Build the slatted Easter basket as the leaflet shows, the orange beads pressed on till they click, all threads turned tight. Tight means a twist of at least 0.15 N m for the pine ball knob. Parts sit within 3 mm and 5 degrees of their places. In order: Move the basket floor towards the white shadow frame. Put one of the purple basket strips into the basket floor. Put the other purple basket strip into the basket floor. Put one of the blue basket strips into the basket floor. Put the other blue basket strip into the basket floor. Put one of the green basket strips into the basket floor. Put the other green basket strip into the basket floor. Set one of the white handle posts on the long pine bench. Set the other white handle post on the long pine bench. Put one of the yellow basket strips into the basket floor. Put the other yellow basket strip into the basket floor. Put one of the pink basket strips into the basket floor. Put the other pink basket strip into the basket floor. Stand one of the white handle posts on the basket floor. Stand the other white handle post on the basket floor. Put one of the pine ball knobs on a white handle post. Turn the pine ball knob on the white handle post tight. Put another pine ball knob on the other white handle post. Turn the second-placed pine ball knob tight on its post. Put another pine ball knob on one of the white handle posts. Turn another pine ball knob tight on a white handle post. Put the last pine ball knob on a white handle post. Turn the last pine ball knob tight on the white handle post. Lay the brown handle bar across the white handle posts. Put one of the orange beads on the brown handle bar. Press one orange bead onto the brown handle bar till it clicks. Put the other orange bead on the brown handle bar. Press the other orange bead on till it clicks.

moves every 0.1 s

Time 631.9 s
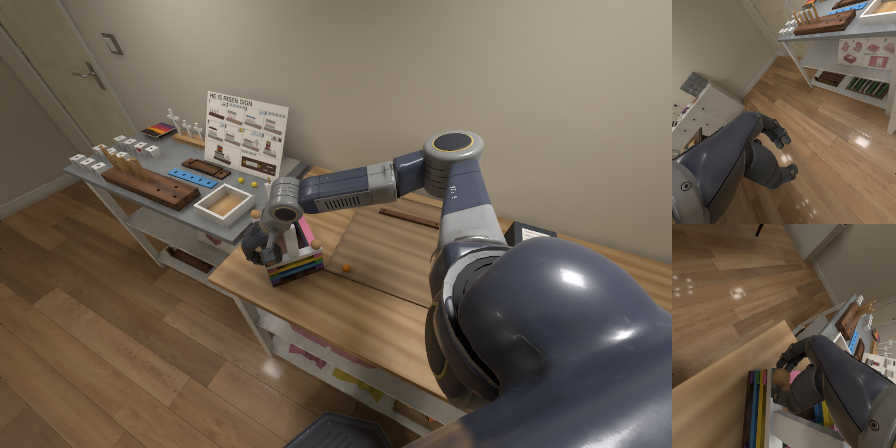C546 R456634345515598513401515504030t514524624i524568625m506570625r490540563l479539556e550560341 L365601243500600500570500428032t515477624i523430625m507430625r490460566l478461559e401606174 E466546

R502499500499461501500r500500502l500500502
R502500500500459500500r500500502l500500502
R502500500500457500500e494534498
R502499500500455500500
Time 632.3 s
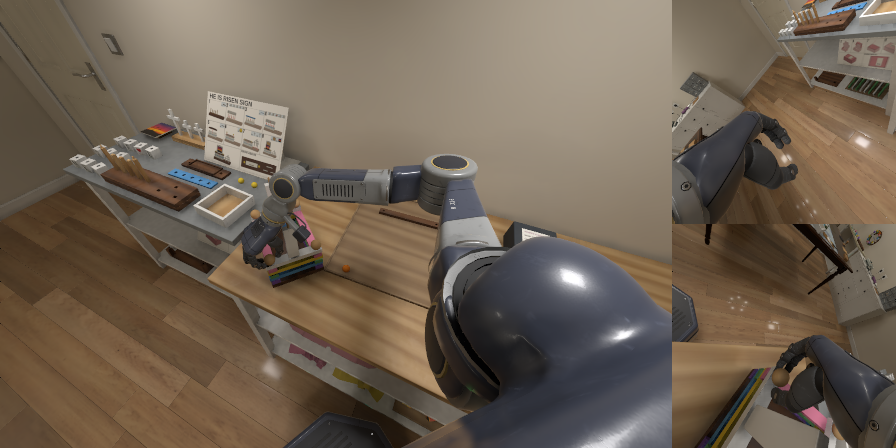C547 R456634345505598518418514445030t514524624i524569625m506570625r490540566l479539559e550570341 L365601243500600500570500428032t515477624i523430625m507430625r490460566l478461559e401606174 E466546

R503500500500451500500l500500501
R503499500500448500500
R503500500500447499500m500499500
R502500501500447499500e457493501
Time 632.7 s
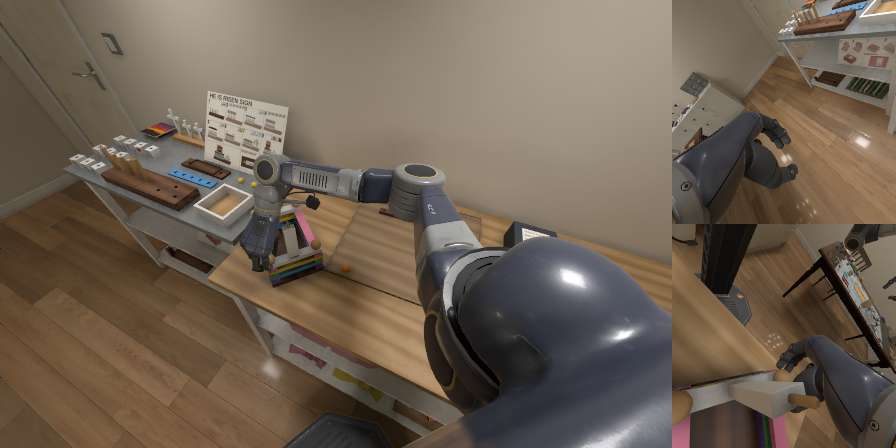C547 R457634345490598516480514403030t514524624i524569625m506569625r490540566l479539559e538575341 L365601243500600500570500428032t515477624i523430625m507430625r490460566l478461559e401606173 E466546

R501500501501447500500e457486500
R501499501501456500500
R501498501500476499500
hold
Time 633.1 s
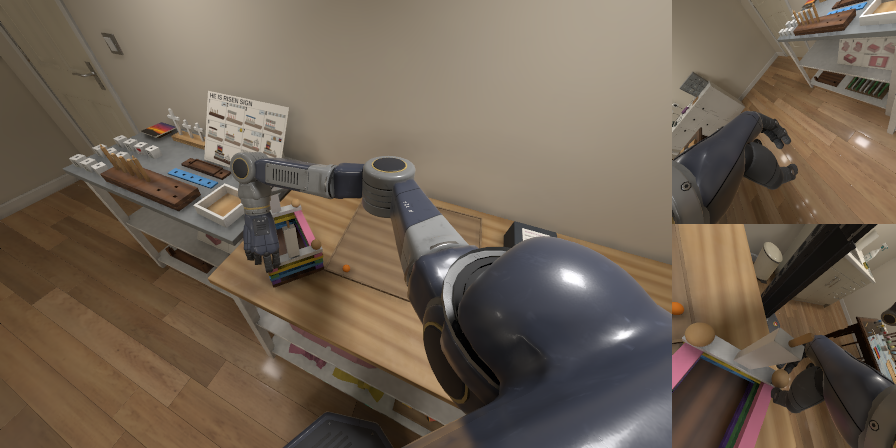C547 R457633346484598508531513406030t514524624i524569625m506569625r490540566l479539559e524571341 L365601243500600500570500428032t515477624i523430625m507430625r490460566l478461559e402606174 E466546

hold
R502500500
hold
Rt501505500i500495500m500495500
R501500499501500501500e500495501
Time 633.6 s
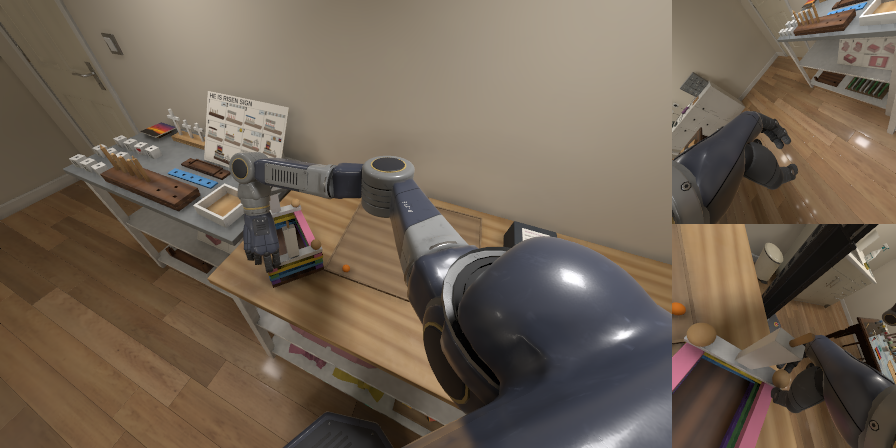C547 R457633346484598509531513406029t514525624i524569625m506569625r490540566l479539559e523571341 L365601243500600500570500428032t515477624i523430625m507430625r490460566l478461559e401606173 E466546

R502500499t500505500i500495500m500495500e501496501
R502499500501501500500t500499500i499495500m500500499
Rt500505499i499498500m500497499
Rt501510498i499497499m500495498r500500498l500501498
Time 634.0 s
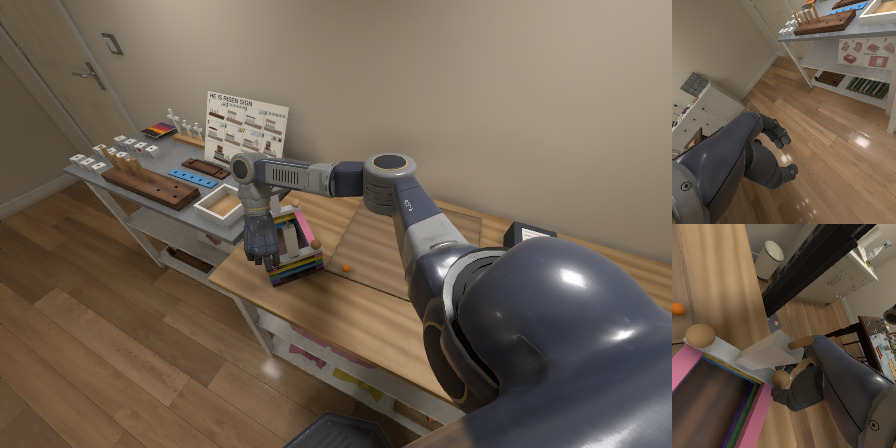C546 R457634346484598510530515406024t515526625i524564626m506567626r490540566l479539559e524570341 L365601243500600500570500428032t515477624i523430625m507430625r490460566l478461559e401606174 E466546

R501500500500508501500r500500497l501500497
R501500499500528501500l501501497
R501500498500545500500t501508498m500494498r500500497l501501498e534507502
R501500499500551500500t501509498i499496499r500500497l500500498
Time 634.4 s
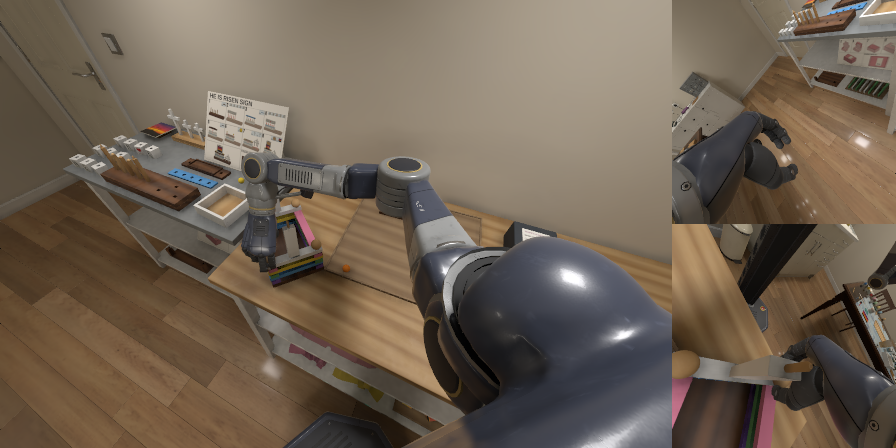C546 R457633346489598516493515401023t515528625i524564626m507567626r490540562l479540556e533572342 L365601243500600500570500428032t515477624i523430625m507430625r490460566l478461559e401606174 E466546

R500499499500552501500t501510497i499495498m499493497l500500498e538503499
R500500499500553501500t502511497m499492497r500500497l500500498
R499500500501552501500l500501498e529492498
R499499500501548501500r500501497l500501498
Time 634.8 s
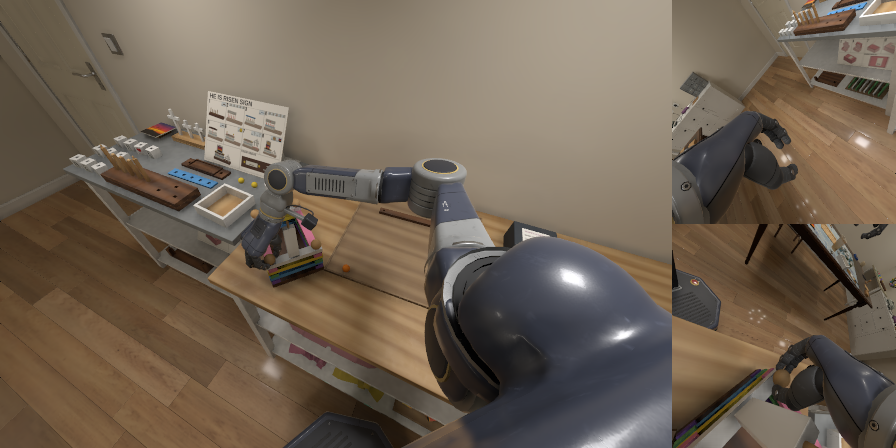C546 R457634345504598520425516436022t515529624i524564625m506567625r491540559l479540554e548571341 L365601243500600500570500428032t515477624i523430625m507430625r490460566l478461559e401606174 E466546

R500499501500545501500l500501498
R500499501500543501500e505478501
R500499501501541500500t500510498i499494499r499501499l500501499e501484501
R500500501501541500500
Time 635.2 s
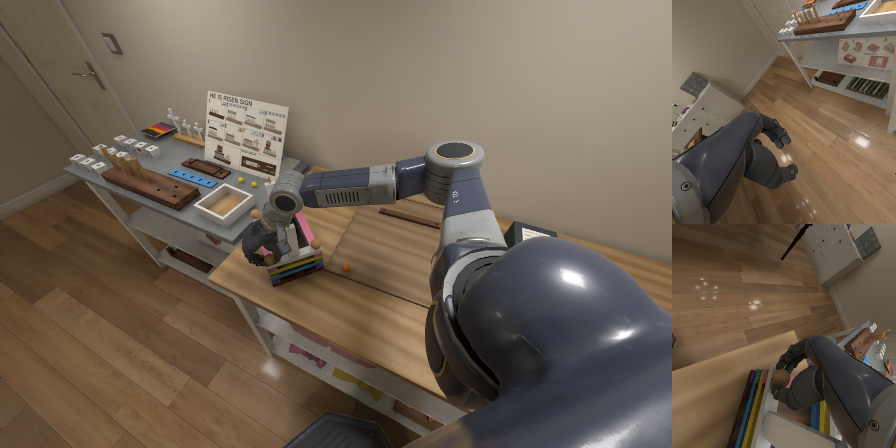C547 R457634345515598514401515495022t516529624i524565625m506567625r490541557l478541552e551565341 L365602243500600500570500428032t515477624i523430625m507430625r490460566l478461559e401606174 E466546

R500500501501542500500t499508498i499495499m500493498r499501499
R501499501501542500500t499507498i500496499m500494498r500501499e482496503
R501500502500546500500e475499503
R501500502500550500500t500509498m500493498
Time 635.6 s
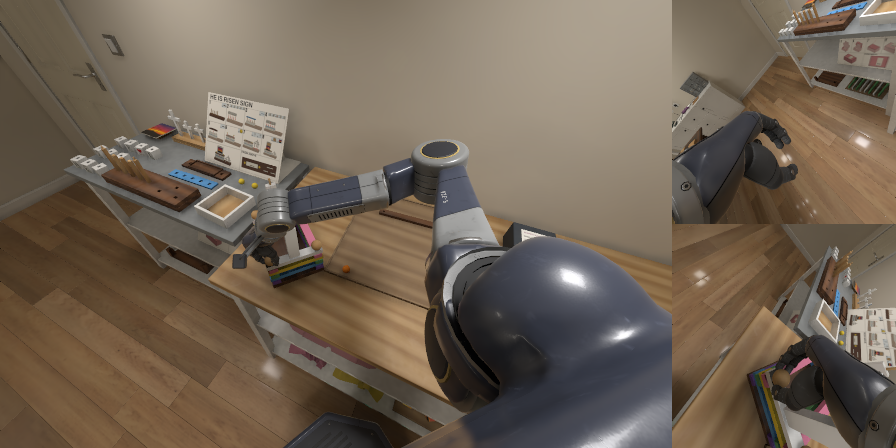C546 R456635345520598503419515556022t515528624i524564625m506567626r490542556l478542551e544564342 L365602243500600500570500428032t515477624i523430625m507430625r490460566l478461559e402607174 E466546

R501499502502552499500t500507498m500494498e460505501
R501500501504553498500e453502499
R501500501505552496500
R501500500505550494500i499497499
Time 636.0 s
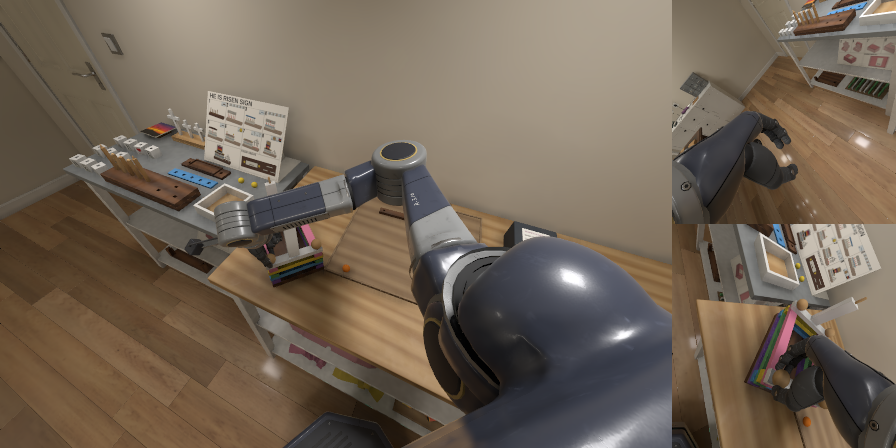C547 R456634346520598491484512598023t515528624i524564625m507566626r490543556l478542551e526565342 L365601243500600500570500428032t515477624i523430625m507430625r490460566l478461559e401606174 E466546

R501500499504534495500e464506492
R502499499502514497500
hold
Rt501508498i499496499m499493498
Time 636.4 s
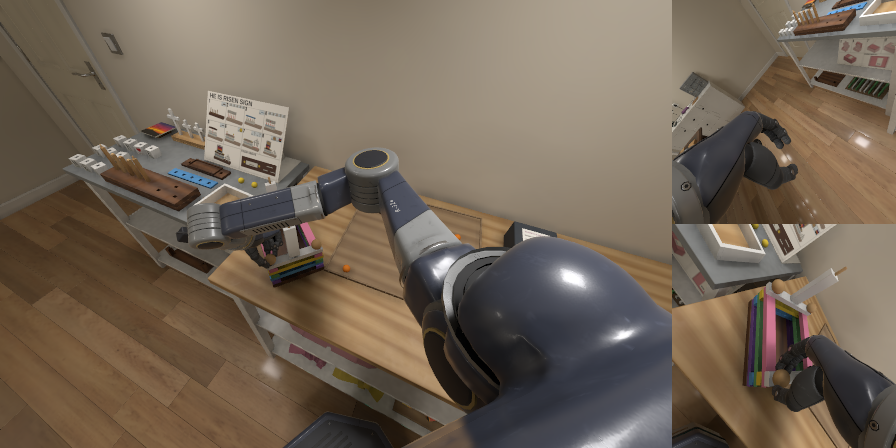C547 R456634345521597488516509598023t515528624i524564625m507567626r490543556l478542551e517567339 L365601243500600500570500428032t515477624i523430625m507430625r490460566l478461559e402606173 E466546

Ri499496499m500494498
R502499499500499500500t500503499i500498499m500497499
Rt500499500i500501500m500501500
Rt500498500i500502500m500502500
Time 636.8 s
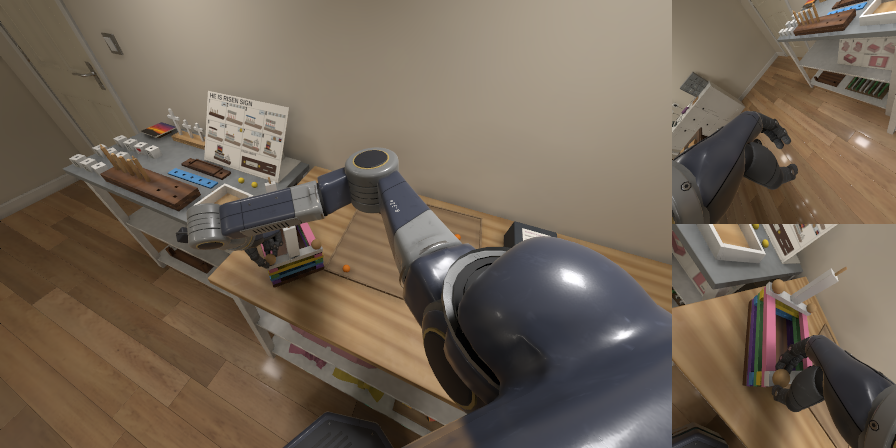C547 R456634345521597488515509598023t515528624i525565625m507568626r490543556l478542551e517567339 L365601243500600500570500428032t515477624i523430625m507430625r490460566l478461559e402606173 E466546

R502500499499497500500t500497500i500503500m500503500
R502500500498481503500
R502500500496462506500e537493508
R503499499495452506500i500501500m500500499r500499502l500499502
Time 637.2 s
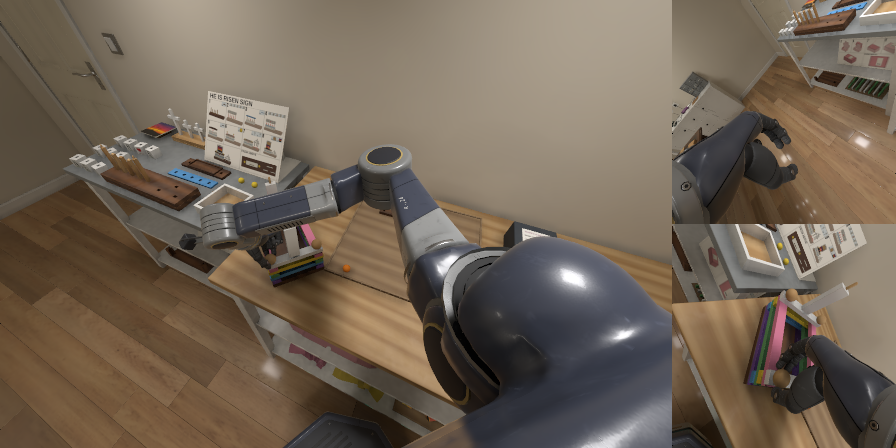C546 R456634346521597491486512598029t515525624i525568625m507571626r490543556l478542551e525566342 L365602243500600500570500428032t515477624i523430625m507430625r490460566l478461559e402606174 E466546

R503499498495449504500i499501500m500499499r500499504l501498503e547494504
R503499498497447502500r500497505l501498506
R502499498499447502500m500499500r500499506l500500504e538496498
R501499498499451501500l500500503e528490498
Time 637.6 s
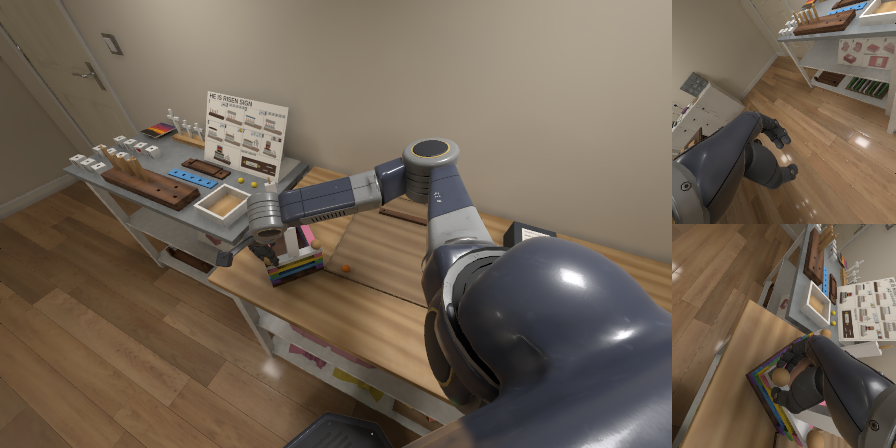C547 R456634345521598502420516558030t515525624i524569625m507570625r490540562l479540556e543564342 L365602243500600500570500428032t515477624i523430625m507430625r490460566l478461559e401606174 E466546

R502499498499456501500r500501503l500500502e521490498
R502499499500459501500r500500502
R502499500500461501500
R502499500499461501500l500499501
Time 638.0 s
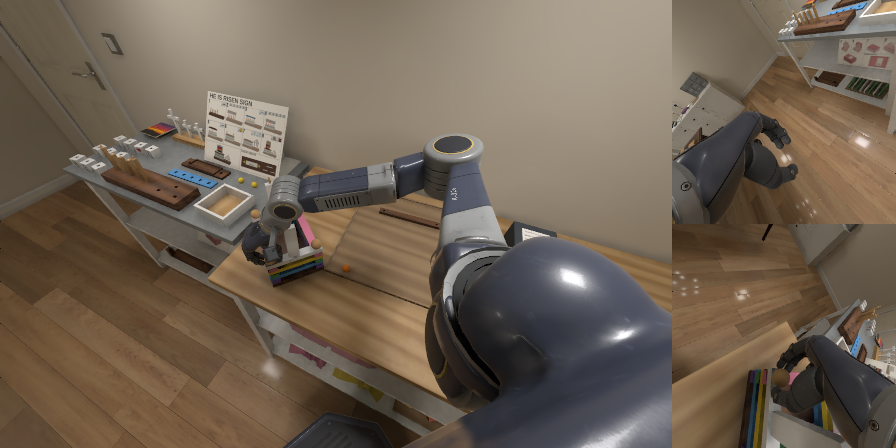C547 R457634345515598514401516499029t515525624i524569625m507569625r490540565l478540558e551562341 L365601243500600500570500428032t515477624i523430625m507430625r490460566l478461559e401606174 E466546

R502499499499460501500r500500501
R503500499500458500500e494514500
R503500500500456500500e484509502
R502499500500452500500
